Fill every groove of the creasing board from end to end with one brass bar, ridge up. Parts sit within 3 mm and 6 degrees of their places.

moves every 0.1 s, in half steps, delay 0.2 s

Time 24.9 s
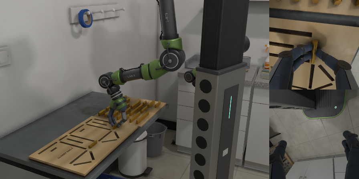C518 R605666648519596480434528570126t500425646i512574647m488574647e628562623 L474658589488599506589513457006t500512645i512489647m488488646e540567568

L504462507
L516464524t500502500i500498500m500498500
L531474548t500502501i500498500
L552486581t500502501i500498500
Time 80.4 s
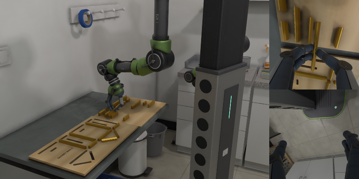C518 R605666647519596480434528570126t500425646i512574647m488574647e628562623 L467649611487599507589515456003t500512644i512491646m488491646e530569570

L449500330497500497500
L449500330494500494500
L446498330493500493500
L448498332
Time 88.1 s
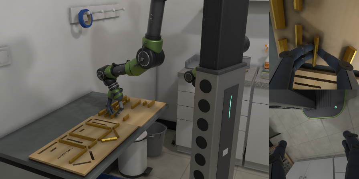C518 R605666648519596480434528570126t500425646i512574647m488574647e628562623 L468659629491599505589511456008t500517646i512491647m488492647e516568580

L501460499t500471484i500519489m500519488
L501442493500498500500t500472484i500521489m500521488
L499442470501494504500i500522488m500522488
L493456442503488508500
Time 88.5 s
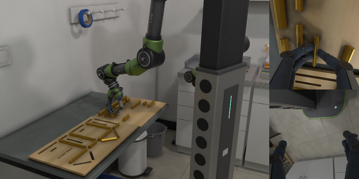C518 R605666648519596480434528570126t500425646i512574647m488574647e628562623 L468656629491599505589510456003t500513644i512492646m488493646e518569579

L487476402503480508500
L482488371501474504500
L479494349500468503500
L479498340500466503500
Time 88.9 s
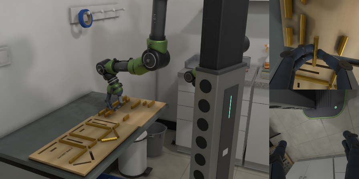C518 R605666648519596480434528570126t500425646i512574647m488574647e628562623 L466649619487599506592514463003t500513644i512492646m488493646e525569572

L479498337500466503500
L479500337499466501500
L478498336499466501500
L479500335497466500500
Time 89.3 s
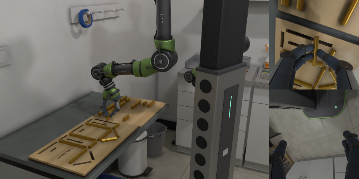C518 R605666647519596480434528570126t500425646i512574647m488574647e628562623 L462649594485599504597515480003t500513644i512492646m488493646e534568571

L479500335497464500500
L478500333497464500500
L476500335497464500500
L476498335499466499500
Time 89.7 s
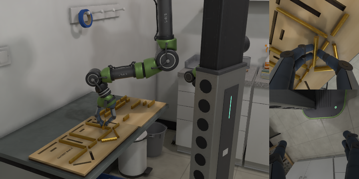C518 R605666648519596480434528570126t500425646i512574647m488574647e628562623 L459649567485599501599515499003t500513644i512492646m488493646e532569574

L476500335497466497500
L478502339499468496500
L480508356499470493500
L483512378500476492500t500474486m500522487
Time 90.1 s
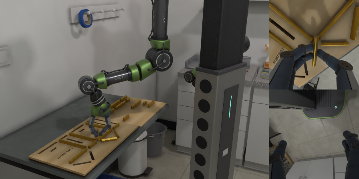C518 R605666647519596480434528570126t500425646i512574647m488574647e628562623 L455649541486599498597514518003t500513644i512492646m488493646e520569572

L487514414500482494500
L490510448
L496506476499494499500
L500500492
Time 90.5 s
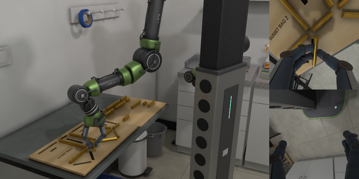C518 R605666647519596480434528570126t500425646i512574647m488574647e628562623 L452651522489599497595511531003t500513644i512492646m488493646e509567564

hold
hold
hold
hold
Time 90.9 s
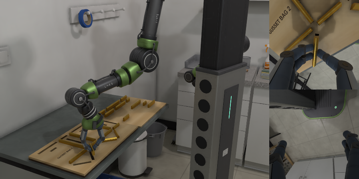C518 R605666647519596480434528570126t500425646i512574647m488574647e628562623 L452652520490599497594510532003t500513644i512492646m488493646e508567563

L500504500499502501500
L499512499500504503500
L500518500500504503500
L500520500500504503500
L500520500
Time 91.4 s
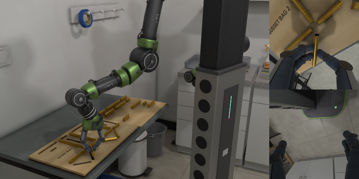C518 R605666647519596480434528570126t500425646i512574647m488574647e628562623 L451653520489599497594511531003t500513644i512492646m488493646e508567563

L500518500
L500514500
L500510500t500475487i500523487
hold
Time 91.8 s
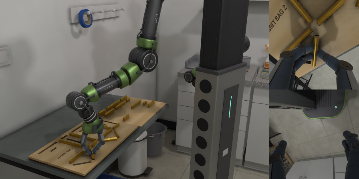C518 R605666647519596480434528570126t500425646i512574647m488574647e628562623 L451657520488599497595512530003t500513644i512492646m488493646e507567562

L501502501
hold
hold
hold
hold
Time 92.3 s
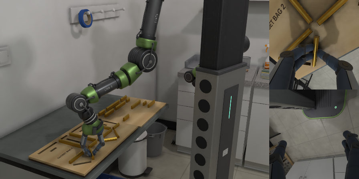C518 R605666647519596480434528570126t500425646i512574647m488574647e628562623 L451658520488599497595512530003t500513644i512492646m488493646e507567562

hold
L504498501
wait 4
Lt500481491i500518491m500517491
L501496501t500493497i500506497m500506497
L500490500t500501500i500499500m500499500
L501484501t500502500i500498500m500498500
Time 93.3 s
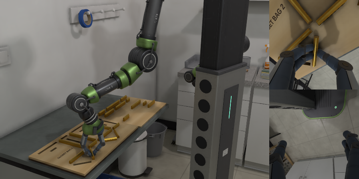C518 R605666647519596480434528570126t500425646i512574647m488574647e628562623 L452658520488599497595512530004t500514644i512492646m488492646e507567562

L501470501t500503500i500497500m500498500
L503462508500502500500
L504464533500506500500t500501500i500495500m500494500
L510474564500514500500t500499501
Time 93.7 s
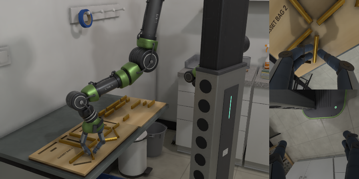C518 R605666647519596480434528570126t500425646i512574647m488574647e628562623 L451654521488599497595512530010t500517644i512489646m488490646e508567563

L515484606500522500500t500499501
L523492639500530500500t500500501
L531496661500534500500i500499500
L538498671500536503500
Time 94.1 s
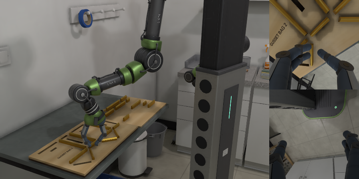C518 R605666647519596480434528570126t500425646i512574647m488574647e628562623 L453651535488599498597512520014t500516645i512485646m488485646e516569570

L545500673500538503500
L551500673501538501500
L556500670503538500500
L561500668501538499500
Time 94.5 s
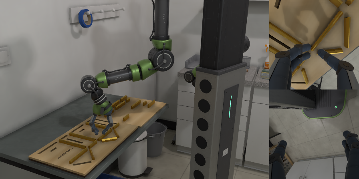C518 R605666648519596480434528570126t500425646i512574647m488574647e628562623 L459651562487599499599513499015t500517645i512485646m488485646e531569574

L568500667501538499500
L572500666501538499500
L579500661503538497500
L580502654503536497500
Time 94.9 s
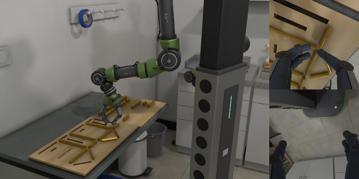C518 R605666648519596480434528570126t500425646i512574647m488574647e628562623 L469651589488599501597512479015t500517645i512485646m488485646e538568569

L576506636503532497500
L565508613503528497500
L547508581503520497500
L530506550
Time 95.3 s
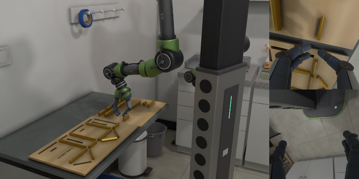C518 R605666648519596480434528570126t500425646i512574647m488574647e628562623 L481651612489599503591511461015t500517645i512485646m488485646e534568564

L514504525
L506502511
hold
hold
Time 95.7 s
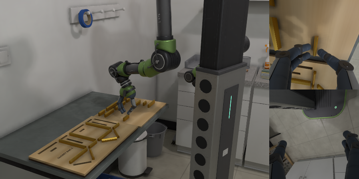C518 R605666648519596480434528570126t500425646i512574647m488574647e628562623 L485652618490599504589511456015t500517645i512485646m488485646e532568565

hold
hold
hold
L499500499
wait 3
L500510497
L501522499
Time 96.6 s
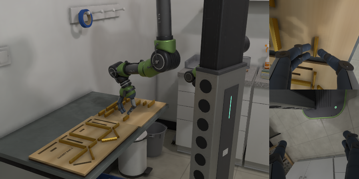C518 R605666648519596480434528570126t500425646i512574647m488574647e628562623 L485652618490599505589511457015t500517645i512485646m488485646e532568565

L501532499
L501534499i500499500
L501528499t500495498i500503499m500503499
L501520499t500497500i500503500m500503500
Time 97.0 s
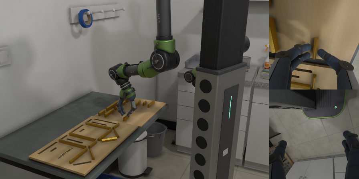C518 R605666648519596480434528570126t500425646i512574647m488574647e628562623 L485656618490599505589511456015t500517645i512484646m488485646e531568566

L500512500t500496500i500504500m500504500
Lt500497501i500503501m500503501
Lt500496500i500504500m500504500
Lt500499500i500501500m500501500
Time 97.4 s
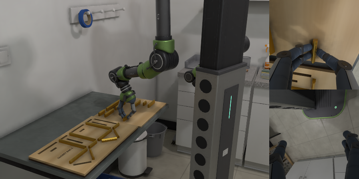C518 R605666648519596480434528570126t500425646i512574647m488574647e628562623 L485659618490599505589511456008t500513645i512487646m488488647e530569567

Lt500489495i500509496m500509496
L501498499t500478488i500517492m500517492
L501492499t500472482i500522488m500522488
L500480500t500474484
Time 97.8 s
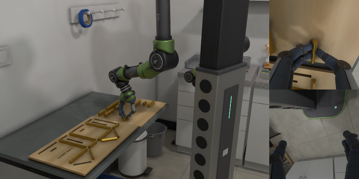C518 R605666648519596480434528570126t500425646i512574647m488574647e628562623 L485659618490599505589511456004t500511645i512489646m488489646e530569567

L499460499i500522489m500523489
L494442494
L479444482501500501500
L458458463503500506500
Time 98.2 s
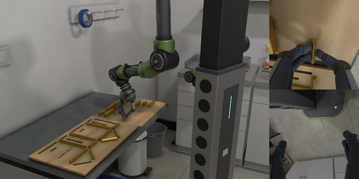C518 R605666648519596480434528570126t500425646i512574647m488574647e628562623 L485654618490599505589511457003t500509644i512489646m488489646e531568565

L428476442504500507500
L402488422503500508500
L386494408
L378498401500500506500
